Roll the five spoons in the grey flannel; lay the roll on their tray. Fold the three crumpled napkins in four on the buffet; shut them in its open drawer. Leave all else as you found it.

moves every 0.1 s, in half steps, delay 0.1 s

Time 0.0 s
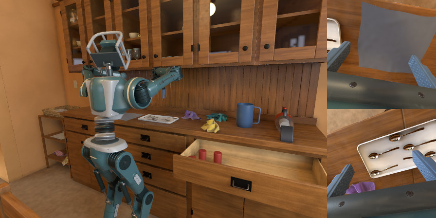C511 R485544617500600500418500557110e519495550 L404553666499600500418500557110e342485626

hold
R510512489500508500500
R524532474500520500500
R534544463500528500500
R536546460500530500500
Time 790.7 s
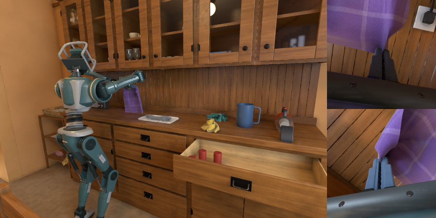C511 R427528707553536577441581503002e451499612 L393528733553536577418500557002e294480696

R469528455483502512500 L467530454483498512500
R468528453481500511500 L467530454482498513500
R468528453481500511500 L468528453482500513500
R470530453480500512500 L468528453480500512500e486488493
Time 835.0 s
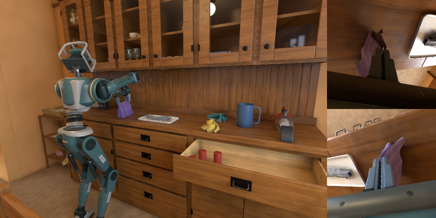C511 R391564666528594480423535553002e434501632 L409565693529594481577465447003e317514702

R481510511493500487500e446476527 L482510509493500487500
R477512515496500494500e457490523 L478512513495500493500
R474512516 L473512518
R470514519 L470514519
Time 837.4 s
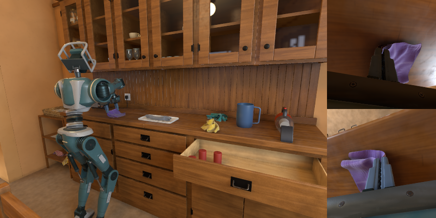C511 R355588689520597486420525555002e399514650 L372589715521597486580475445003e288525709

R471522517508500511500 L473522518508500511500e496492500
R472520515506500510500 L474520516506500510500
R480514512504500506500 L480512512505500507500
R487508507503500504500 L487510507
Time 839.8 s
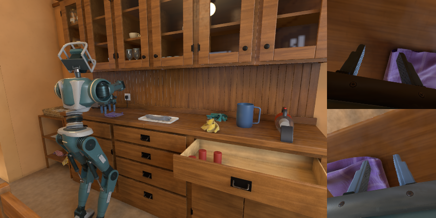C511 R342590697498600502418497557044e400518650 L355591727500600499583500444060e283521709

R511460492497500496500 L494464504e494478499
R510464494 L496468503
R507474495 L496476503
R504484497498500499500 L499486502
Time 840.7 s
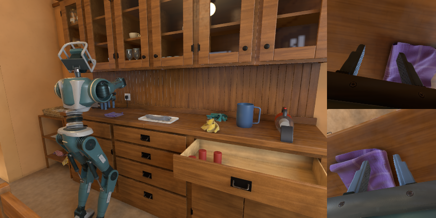C511 R345581695500600500417500556044e403512649 L353582728500600499583500444060e282517708

R512496490500506500500 L504500497
R520494483500510500500 L505500494
R525492477500514500500 L507500490
R534488468500520500500 L511500488
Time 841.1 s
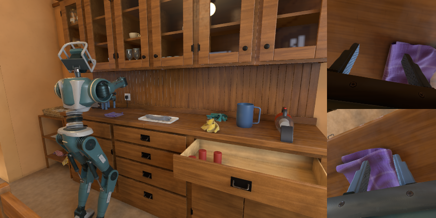C511 R348580692500600500421500561044e406511648 L354582727500600499583500444080e282517708

R542486461501524498500 L512498486503502499500
R548484454501526498500 L514498485
R548482453500528500512 L515498483
R550482454498530499500 L513502478
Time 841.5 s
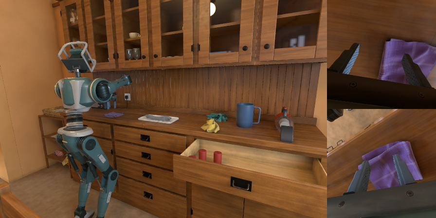C511 R357576683500600501433500575044e417507644 L357582724500600501582500443080e284516708

R549482455498532499500 L513504475
R549482455500534500500 L510504471
R548482457500536500500 L509506469
R548482457498536499500 L510508467
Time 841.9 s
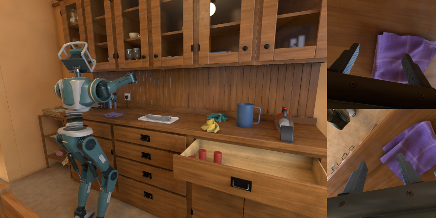C511 R367572674500600501454499589056e429502636 L359583718500600501582500443080e285517709

R549482460498536499500 L510508467
R549482460500536500500 L508506466e509496500
R548482459500536500500 L508506466e509496500
R548484459500536500500 L508506466e509498500
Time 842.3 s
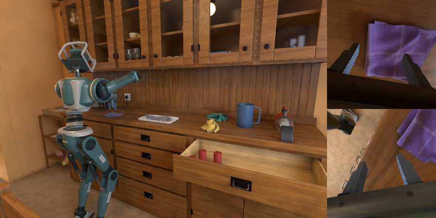C511 R378568665500600501480499598056e439498626 L361584711500600501582500443080e287517709

R548484459500536500500 L509508469
R547484461498536499500 L507510472
R546484463498534499500 L505514476
R545484464500534500500 L503520486
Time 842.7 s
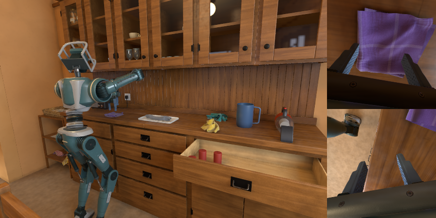C511 R388565656500600500507500600056e447496615 L363586704500600501582500443080e289517709

R547484465500536500500 L501526494
R545486464500536500500 L499528497
R544488466500534500500 L498526499
R538488470498530499500 L498524499
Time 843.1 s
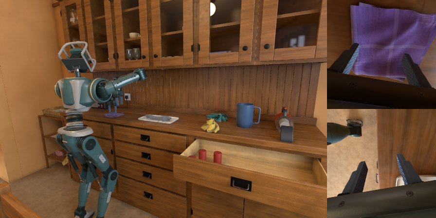C511 R398561648500600501533499594056e454495602 L363592703500600501582500443080e290519709

R530490475498524499500 L498520499
R522494484500516500500e507496468 L500512500
R514496489500510500500 L500508500
R507498495500506500500
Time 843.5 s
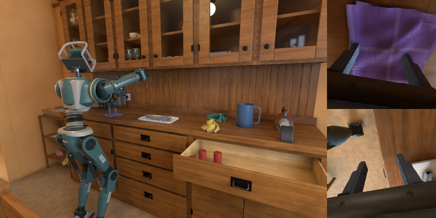C511 R404560643500600500548500588056e457495592 L363595702500600501582500443080e290522709

hold
R499500502
hold
hold
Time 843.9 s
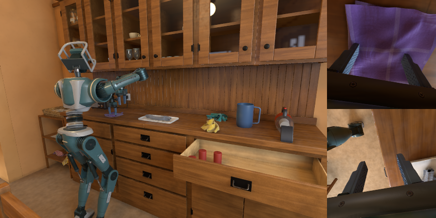C511 R404559643500600500550500587056e458495591 L363596702500600501582500443080e290522709

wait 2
L500502500
hold
L500504500
hold
L500502500
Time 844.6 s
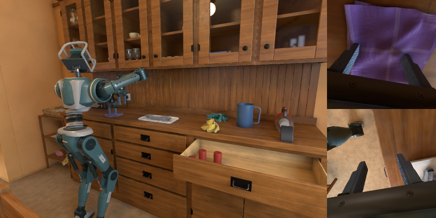C511 R404559643500600500549500587056e458495591 L363596702500600501582500443080e290522709

L500502500
L496504503
L491504504
L485502508
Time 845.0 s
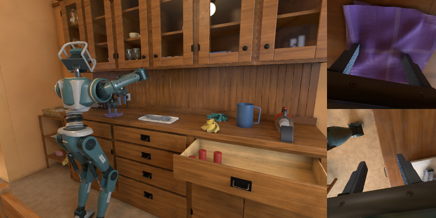C511 R404559643500600500549500587056e458495591 L362597703500600501582500443080e290523709

L480502512
L475502514
L469504518
L463504520
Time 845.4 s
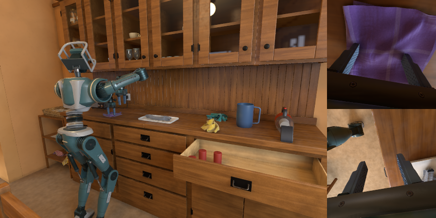C511 R404559643500600500549500587056e458495591 L358597705500600501582500443080e286523709

L459502524
L453502526
L450504529
L446502531
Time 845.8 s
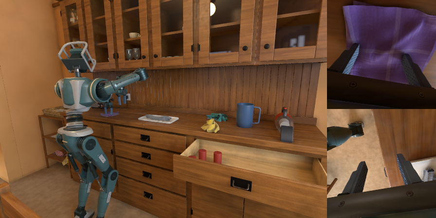C511 R404559643500600500549500587056e458495591 L349597711500600501582500443080e277523708

L443502534
R500500500 L440504535
L437502536
L437502536
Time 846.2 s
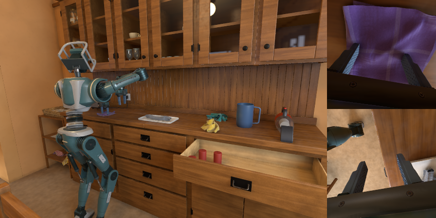C511 R404559643500600500549500587056e458495591 L336597718500600501582500443080e266523706

L436502537
L436502537
L437502536
L440502535
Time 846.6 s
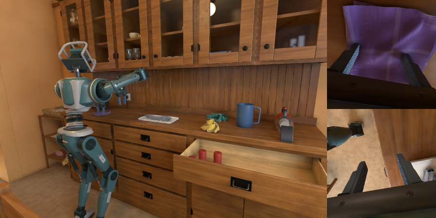C511 R404559643500600500549500587056e458495591 L323597725500600500582500443080e255523702

L440502535
L443502534
L445502533
L449502530
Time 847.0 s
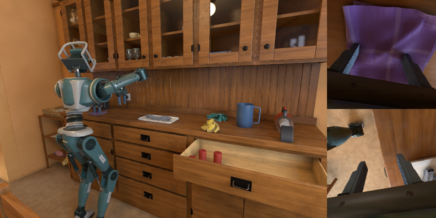C511 R404559643500600500549500587056e458495591 L310597733500600500582500443080e247523698

L453502528
L456502525
L461502523
L468502520
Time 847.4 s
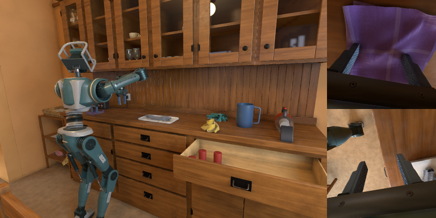C511 R404559643500600500549500587056e458495591 L300597738500600500582500443080e243523695

L471502517
L478502513
L484502510
L490502506
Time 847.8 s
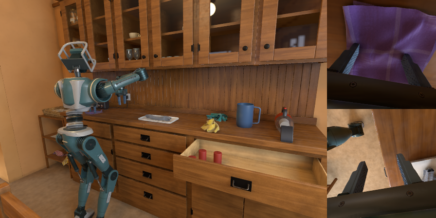C511 R404559643500600500549500587056e458495591 L295597742500600500582500443080e240524693

L496502504
hold
hold
hold
L502496501
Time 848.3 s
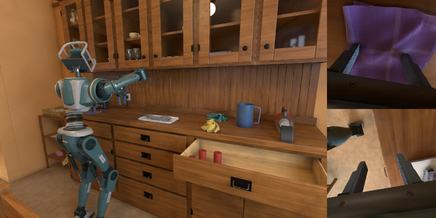C511 R404559643500600500549500587056e458495591 L294597742500600500582500443080e240524693

L500490500
L502480501
L503472499
L504466497500498500500
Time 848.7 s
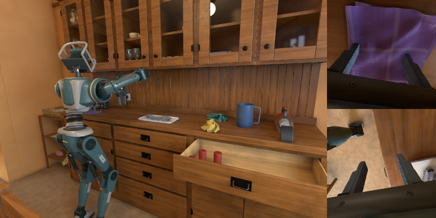C511 R404559643500600500549500587056e458495591 L294594742500600500582500443080e240523692

L503464495500494500500
L506458492500490500500
L508452488500488500500
L509448487500486500500
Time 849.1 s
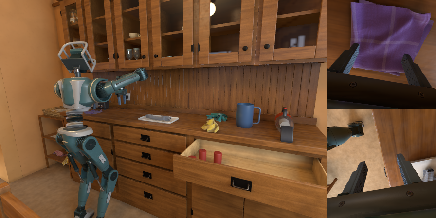C511 R404559643500600500549500587056e458495591 L295585741500600501585500448080e239521692

L508450488500486500500
L507456490498488499500
L506464492498490499500
L504476493499494502500
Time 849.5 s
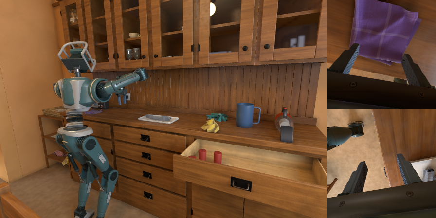C511 R404559643500600500549500587056e458495591 L296575739500600500590500456080e238519691

L503484495499496502500
hold
L500498500
hold
